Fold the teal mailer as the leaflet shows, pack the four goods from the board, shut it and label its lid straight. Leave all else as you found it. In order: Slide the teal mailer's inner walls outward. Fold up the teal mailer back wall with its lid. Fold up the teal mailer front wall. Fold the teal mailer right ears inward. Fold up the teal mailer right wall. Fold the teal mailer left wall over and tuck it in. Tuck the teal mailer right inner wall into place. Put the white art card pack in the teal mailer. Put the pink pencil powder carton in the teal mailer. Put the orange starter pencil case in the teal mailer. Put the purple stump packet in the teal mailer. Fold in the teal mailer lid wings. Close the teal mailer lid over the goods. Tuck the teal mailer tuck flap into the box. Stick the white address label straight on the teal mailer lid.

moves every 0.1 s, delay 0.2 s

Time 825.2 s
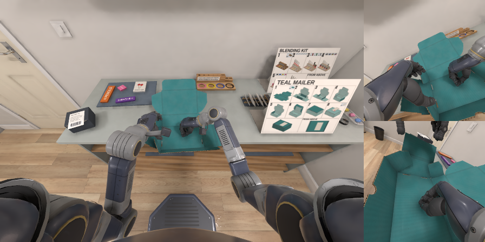C552 R505648340483598487410490543000t516546622i522551626m505544621r488546618l473553610e562628271 L477612327523593527512525404078t515500624i521407626m504407625r488406622l473405607e448634246 E500552

L523521460496501503500t500496500i500501500m500501500
L522523464496501504500t500490500i500505500m500503500r500502500
L522530478495501504500t500501500i500498500m500501500l500501500
L522537495495501503500t500504500i500500499m500501500
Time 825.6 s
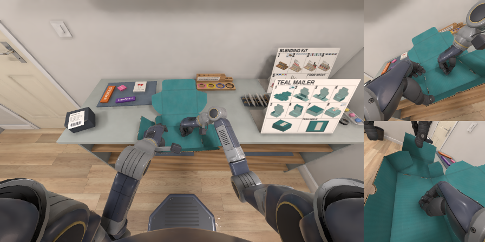C552 R505648340483598487410490543000t516546622i522551626m505544621r488546618l473553610e562628271 L484620314520595523510521403070t515494625i521409626m504408626r488408622l473407608e445633235 E500552

L518540513496501502500
L514540525496501502500i500501500
L509538532
L505535533
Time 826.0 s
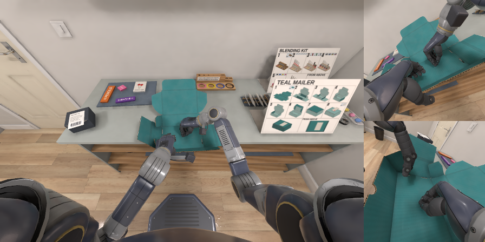C552 R505648340483598487410490543000t516546622i522551626m505544621r488546618l473553610e562628271 L494638315515598515508514401071t515496625i521410625m504409626r488409622l473408608e443632231 E500552

L502529521
R501508497 L499522508
R504496500 L499514501
R508480507497501501500 L499513499
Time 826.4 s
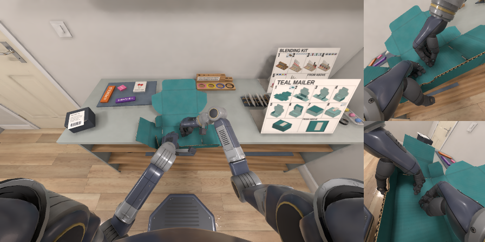C552 R505648340483598487410490543000t516546622i522551626m505544621r488546619l473553610e562628271 L495648325515598516507515401072t515497625i521410626m504411625r488409622l473408608e444633234 E500552

R510464521496509508500t505531481 Lt499499500
R511457531494516515500 Lm499497503
R517458535493519518500
R526463535494519518500t504531482i496478489 L499511499495500500500
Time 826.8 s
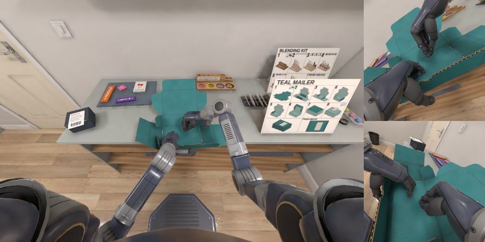C552 R509637346475595484415486551000t516547622i522551626m506544622r487550621l473553610e563626276 L495649325515597518508517402071t515497625i521410626m504411623r488409622l473408608e444633232 E500552

R539476531494519518500t503522488i497485493m499499499r500502500l500502500 L499510500490500502500m499496503
R551489526493519518500t501505497i499495497m499506502r500504500l500504500 L499508502486501503500t500499499
R557498522493520518500t499484502i500511499m500516503r500514500l499511500 L499508502484501503500m499496504
R558502519494520518500t500491502i500504499m499511503r500505500l500504500 L499508502483501504500m499494504
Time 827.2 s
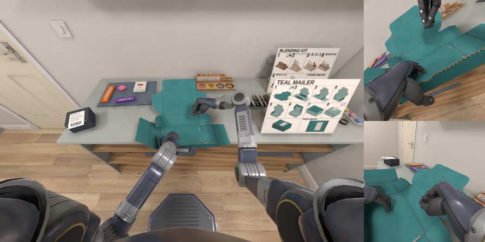C552 R522623360445583487440472574000t515547622i521553626m505545622r487552621l473554610e566623281 L495648325513598514507513401071t515497625i521410626m504412624r488409622l473408608e444633234 E500552

R558505518494519518500t499484503i499510500m499514503r500509500l500506500 L499508501483501504500
R556509520493519518500t500494501i500504500m499506501r500502500l500504500 L499508500484501503500t500500501m499491504
R545517526493519517500t500488500i500511500m500512500r500510500l500508500 L499509499488501502500
R532525533494520517500t500483500i500516500m500518500r500511500l500515500 Lm499489504
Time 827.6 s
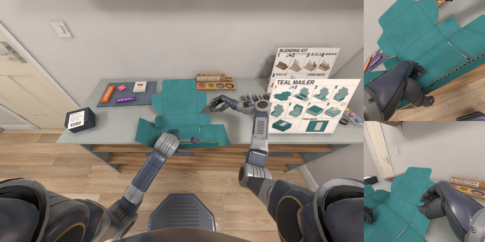C552 R546623369422563500473468591012t515533624i521561625m504560625r487562621l472562610e569624278 L495647326507600497506497400069t515496624i521410626m504414624r488409622l473408608e448634247 E500552

R518531535494520517500t500476500i500523500m500523500r500518501l500524500 Lm500488503
R509532533494518516500t500474500i500525500m500525500r500523501l499524498 L498512497494500499500t501499500m500487502
R502521520496511510500t500474499i500522500m500524500r500524502l500519495 Lt501499500m500486502
R499508507t500480498i500519498m500520500r500521499l501513495 Lm500485502
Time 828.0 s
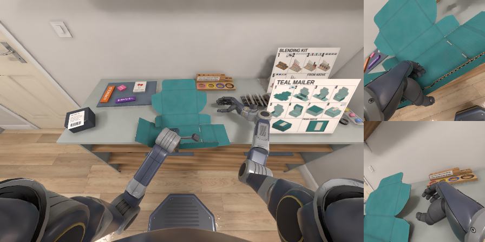C552 R559635385410538521512476596064t515508625i521587626m504586625r487583623l472588610e569622281 L495646326506600493505492400070t515497624i521410626m504414625r488409622l473408608e449633252 E500552

R498501501500501499500r500514498l501509496
Ri500505499r500509498l500507496 Lt500499500m500484502
Lm500483502
Lm500483502
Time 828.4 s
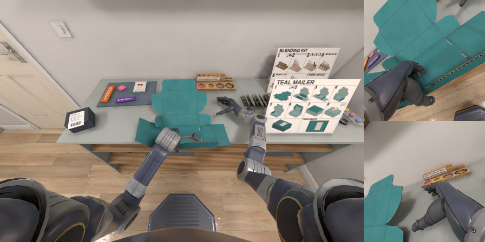C552 R559637387410536524516477596096t515489623i521605624m504606625r487604622l472601604e568622281 L495646326506600492505492400070t515497624i521410626m504413625r488409622l473408608e449633252 E500552

Lm500482502
R498500502 Lm500481502
R498501502
R498501502 L498512498m500480502
hold
